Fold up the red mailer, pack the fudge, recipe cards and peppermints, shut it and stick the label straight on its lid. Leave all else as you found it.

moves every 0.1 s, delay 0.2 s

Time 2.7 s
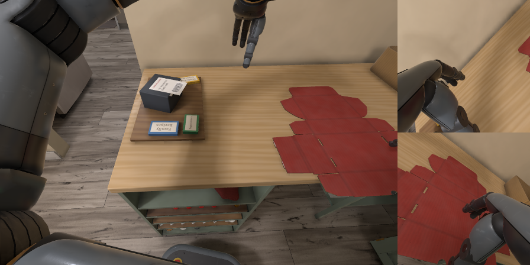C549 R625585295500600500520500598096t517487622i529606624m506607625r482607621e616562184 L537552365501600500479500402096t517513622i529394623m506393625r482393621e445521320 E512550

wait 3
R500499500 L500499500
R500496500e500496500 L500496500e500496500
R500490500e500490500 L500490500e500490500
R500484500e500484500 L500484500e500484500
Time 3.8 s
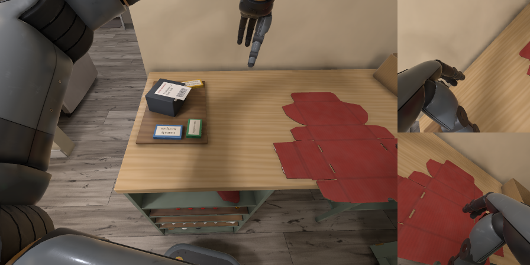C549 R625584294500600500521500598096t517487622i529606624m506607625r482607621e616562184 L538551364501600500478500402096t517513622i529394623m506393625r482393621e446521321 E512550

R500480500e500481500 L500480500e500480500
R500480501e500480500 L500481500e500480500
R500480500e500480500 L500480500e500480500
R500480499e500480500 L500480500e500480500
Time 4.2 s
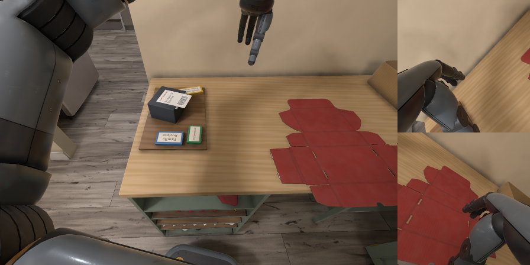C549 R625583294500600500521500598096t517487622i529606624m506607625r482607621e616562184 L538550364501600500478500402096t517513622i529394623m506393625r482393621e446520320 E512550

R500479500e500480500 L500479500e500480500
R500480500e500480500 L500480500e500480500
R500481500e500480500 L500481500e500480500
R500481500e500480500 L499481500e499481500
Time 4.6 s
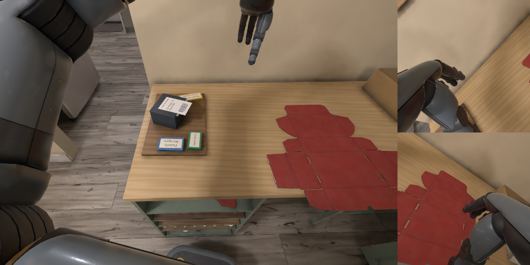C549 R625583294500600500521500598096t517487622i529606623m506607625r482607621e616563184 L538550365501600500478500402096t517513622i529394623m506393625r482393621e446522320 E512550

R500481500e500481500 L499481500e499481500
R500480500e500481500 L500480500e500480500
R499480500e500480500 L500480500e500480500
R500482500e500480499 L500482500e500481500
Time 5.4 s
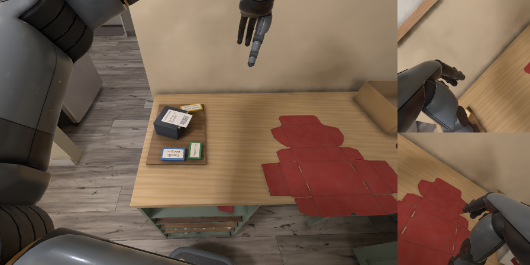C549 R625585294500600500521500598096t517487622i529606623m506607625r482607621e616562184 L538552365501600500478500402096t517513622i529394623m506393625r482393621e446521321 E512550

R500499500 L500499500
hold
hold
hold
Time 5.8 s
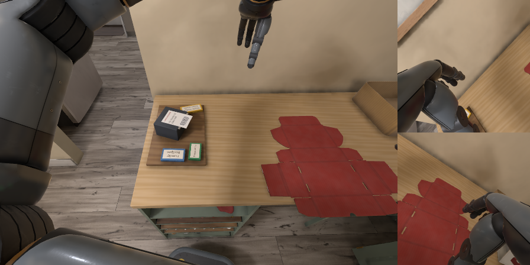C549 R625585294500600500521500598096t517487622i529606623m506607625r482607621e616562184 L538552364501600500478500402096t517513622i529394623m506393625r482393621e446521321 E512550

L503501498499500498500
L508505494497500494500
L514508489494500489500
L519509485491500484500e494511503
L524509480488500480500e492513503
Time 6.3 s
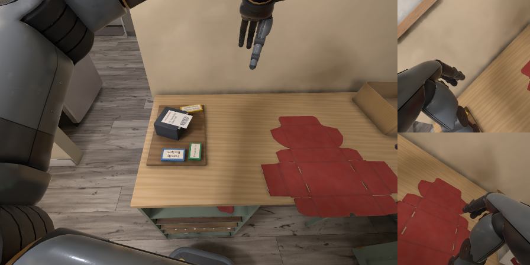C549 R625585294500600500521500598096t517487622i529606623m506607625r482607621e616562184 L541554362510599495478497402096t517513622i529394623m506393625r482393621e445524321 E512550

L527508475484499477500e492518504
L530504470480497473500e492524505
L531497466475495469500e489526504
L528489465470493466500e488528503
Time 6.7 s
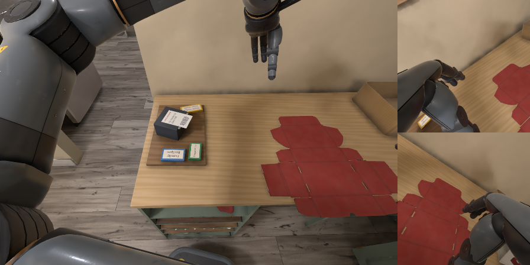C549 R625585294500600500521500598096t517487622i529606623m506607625r482607621e616562184 L553557352538589476477484404096t517513622i529394623m506393625r482393621e442531323 E512550

L524479466464491464500e486533502
Re500497499 L517469470458490463500e484534500
L509461478452488463500e482535497
L498456490447486463500e482539495
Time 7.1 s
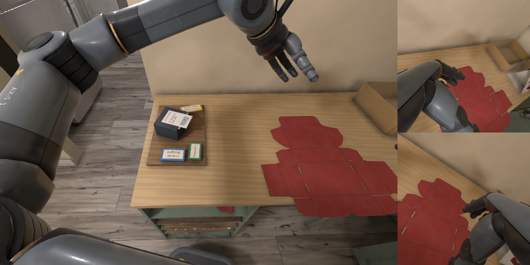C549 R625586294500600500521500598096t517487622i529606623m506607625r482607621e616562184 L565549336577540450471451417096t517513622i529394623m506393625r482393621e436545324 E512550

L487453504442486463500e480539492
L474457519437487463500e479539489
L463465533434487463500
L453479545432487464500
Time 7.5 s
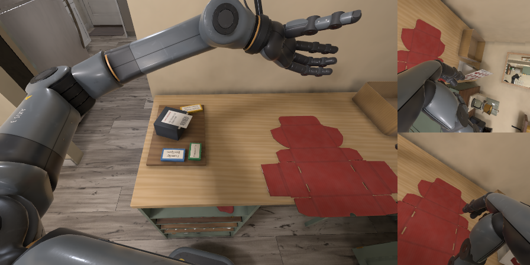C549 R625585294500600500521500598096t517487622i529606623m506607625r482607621e616561184 L561523337582447479443422475096t517513622i529394623m506393625r482393621e427560321 E512550

L445495552431488464500
L440514555430488463500
L437533552431487464500
L437549544434486464500e480531472
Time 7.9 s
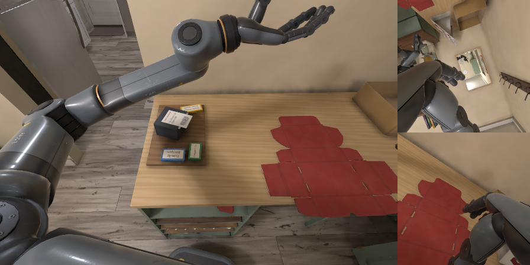C549 R625585294500600500521500598096t517487622i529606623m506607625r482607621e616561184 L537520362543436563410466527096t517513622i529394623m506393625r482393621e418575312 E512550

L439561533437485464500e482529471
L442568521440483466500e483526470
L446569508445482469500e484521471
L451567496449480471500e485517472
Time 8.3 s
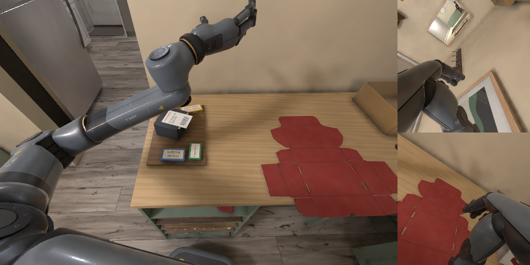C549 R625585294500600500521500598096t517487622i529606623m506607625r482607621e616561184 L512544378510499599405530510096t517513622i529394623m506393625r482393621e409587300 E512550

L456564485454479474500e486514473
L461557477459478478500e487511475
L465550473463479481500e489508477
L470542470467480485500e490506479
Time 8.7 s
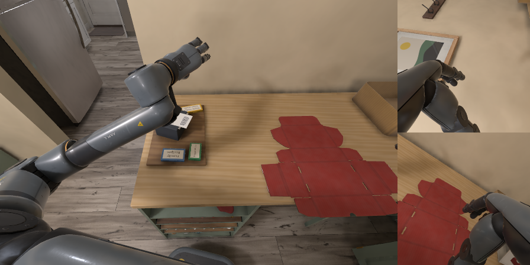C549 R625585294500600500521500598096t517487622i529606623m506607625r482607621e616561184 L489579372498572569433551445096t517513622i529394623m506393625r482393621e402594288 E512550

L474536469471481488500e492504482
L478529470476483491500e493503485
L481523472480485494500e494502487
L485517476484487495500e495501490
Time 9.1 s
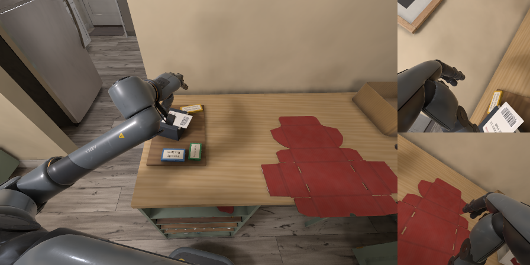C549 R625585294500600500521500598096t517487622i529606623m506607625r482607621e616561184 L478595360500594535459532415096t517513622i529394623m506393625r482393621e398596279 E512550

L488513481487490497500e496500493
L492509486491493498500e498500495
L496504492495496499500
L498502497
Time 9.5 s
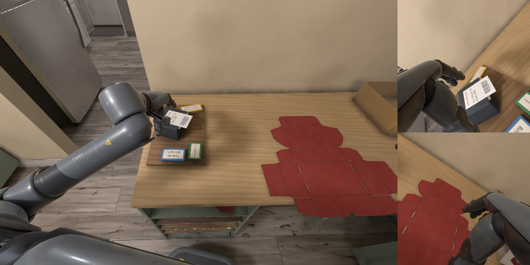C549 R625585294500600500521500598096t517487622i529606623m506607625r482607621e616561184 L472602348503599512478513403096t517513622i529394623m506393625r482393621e396596274 E512550

hold
hold
hold
R499501500e500505502
R499504501500501500500e500506502
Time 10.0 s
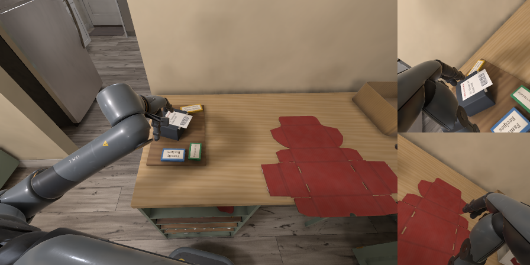C549 R625585294500600500521500598096t517487622i529606623m506607625r482607621e616561184 L471603348502599511479511403096t517513622i529394623m506393625r482393621e396596274 E512550

R499508503499502500500e501509505
R497512504499502501500e500514505
R494517507499503501500e500519507
R490520510499503501500e501521512
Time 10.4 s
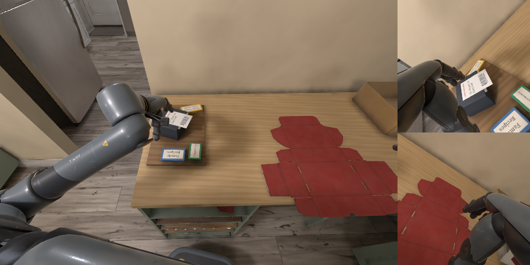C549 R625588295500600499523501597096t517487622i529606623m506607625r482607621e616566186 L471603348502599511479511403096t517513622i529394623m506393625r482393621e396596274 E512550

R486522513499503501500e500526516
R480522517500503501500e499529519
R474521520e498530523
R469519523e498529527
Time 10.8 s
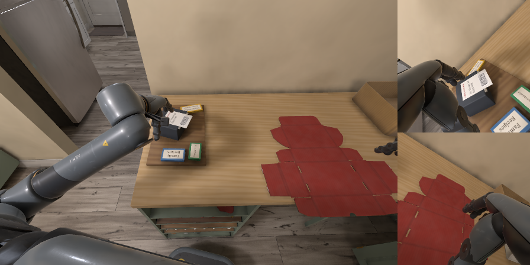C549 R618598301498600498528503596096t517487622i529606623m506607625r482607621e616576193 L471603348502599511479511403096t517513622i529394623m506393625r482393621e396596274 E512550

R464515525501500500500e497527531
R459511526502500499500e497525532
R456507525504499499500e496521532
R456502523504497499500e495519532
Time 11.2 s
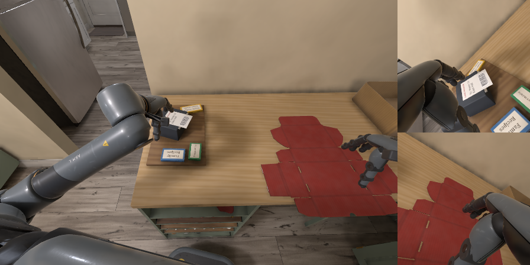C549 R602605312498600499528501596096t517487622i529606623m506607625r482607621e615588206 L471603348502599511479511403096t517513622i529394623m506393625r482393621e396596274 E512550

R458498520504497498500e494516532
R461497517505497498500e494513529
R466496513505497499500e494510524
R472495509504498499500e495507519
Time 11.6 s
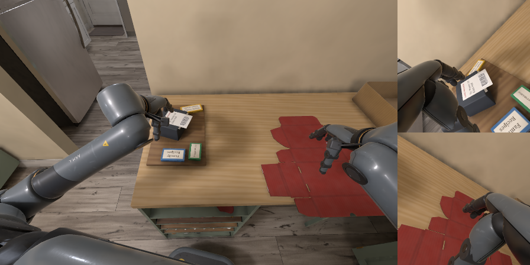C549 R586605321501600505525495597096t517487622i529606623m506607625r482607621e613595220 L471603348502599511479511403096t517513622i529394623m506393625r482393621e396597274 E512550

R480495506503498499500
R488497503
hold
hold
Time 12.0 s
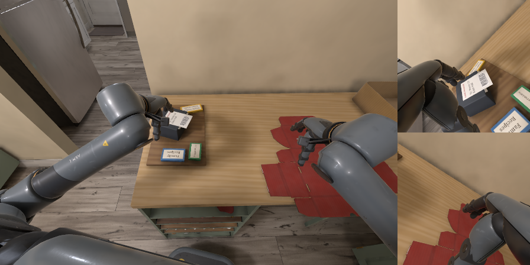C549 R575603325503599510521490597096t517487622i529606623m506607625r482607621e612597227 L471603348502599511479511403096t517513622i529394623m506393625r482393621e396596274 E512550

hold
B500500499
B500500495
B500500487
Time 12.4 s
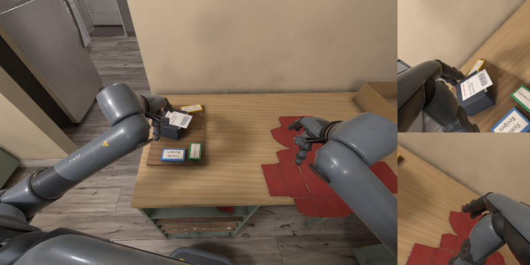C549 R574603325502599510521490597096t517487622i529606623m506607625r482607621e612597227 L471603348502599511479511403096t517513622i529394623m506393625r482393621e396596274 E512550

B500500479
B500500473
B500500467
L501500500 B500500461
